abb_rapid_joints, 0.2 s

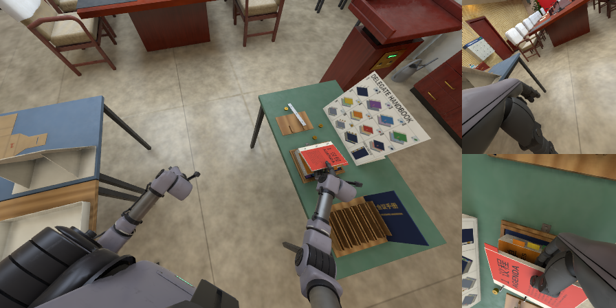R joints 24 5 58 18 -45 154, 672 -306 83, 94 26 -23, -21 -12 -97, 6, tips 15 33 124, 21 55 125, 5 53 125, -11 52 122, -29 51 109. L joints -25 21 122 162 86 -96, 290 338 75, 6 -2 -100, -31 -95 0, 96, tips 15 12 123, 26 -105 124, 5 -106 125, -16 -106 122, -40 -102 103. Torso joints 590. Base. Camera 212 25 878, 35 17 -92, 43 -90 0
T_ROB_R: MoveAbsJ [24.4,4.9,58.2,17.9,-44.8,153.7], vmax, fine, tool0;
T_ROB_R: g_MoveTo 6.5;
T_ROB_R: Set_thumb [14.6,32.7,123.8];
T_ROB_R: Set_index [21.1,55.2,125.1];
T_ROB_R: Set_middle [5.0,53.1,124.7];
T_ROB_R: Set_ring [-11.2,52.4,121.5];
T_ROB_R: Set_little [-28.9,51.0,108.8];
T_ROB_L: MoveAbsJ [-25.2,21.0,121.7,162.4,86.3,-96.4], vmax, fine, tool0;
T_ROB_L: g_MoveTo 96.0;
T_ROB_L: Set_thumb [15.0,12.0,123.1];
T_ROB_L: Set_index [25.9,-105.4,124.4];
T_ROB_L: Set_middle [5.0,-106.2,125.3];
T_ROB_L: Set_ring [-16.1,-106.4,121.7];
T_ROB_L: Set_little [-39.7,-102.0,103.2];
Set_torso [589.8];
Set_base [0.0,0.0,0.0];

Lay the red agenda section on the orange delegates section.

T_ROB_R: MoveAbsJ [28.4,5.2,55.1,17.4,-53.9,154.6], vmax, fine, tool0;
T_ROB_R: g_MoveTo 18.1;
T_ROB_R: Set_thumb [14.6,29.0,124.0];
T_ROB_R: Set_index [22.1,60.5,125.2];
T_ROB_R: Set_middle [5.0,64.1,124.7];
T_ROB_R: Set_ring [-12.2,60.4,120.5];
T_ROB_R: Set_little [-30.9,63.0,108.8];
T_ROB_L: MoveAbsJ [-25.2,21.0,121.7,162.4,86.4,-96.4], vmax, fine, tool0;
Set_base [-0.1,0.1,0.0];
